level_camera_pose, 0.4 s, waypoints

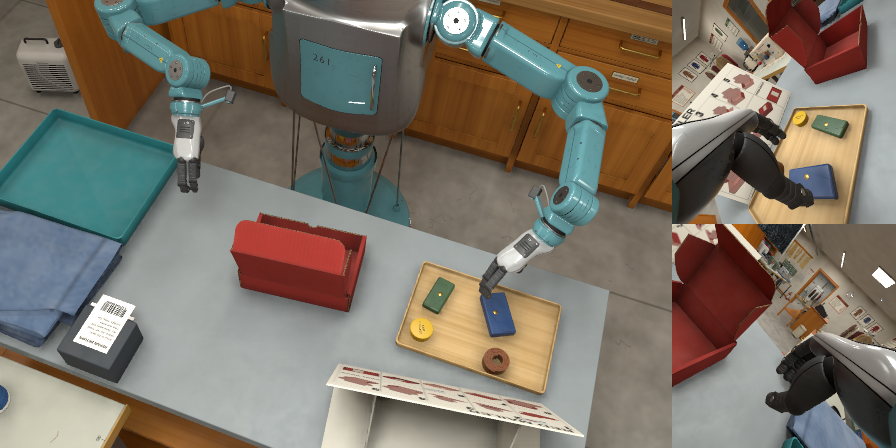R -266 1135 897, -2 98 -21, -6 -21 -98, 30, tips 15 24 125, 21 70 125, 4 70 126. L 383 1214 712, -4 100 -5, 82 6 57, 83, tips 15 2 124, 21 -96 126, 4 -96 125. Base. Camera 1337, 3 82 57, 100 -3 0
R434784474498598479494479402030t500500500i500500500m500500500 L596803428496600495582506557083t500500500i500500500m500500500 B500500500

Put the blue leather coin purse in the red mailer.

R434784474498598479494479402031 L598810422498600498599502511083
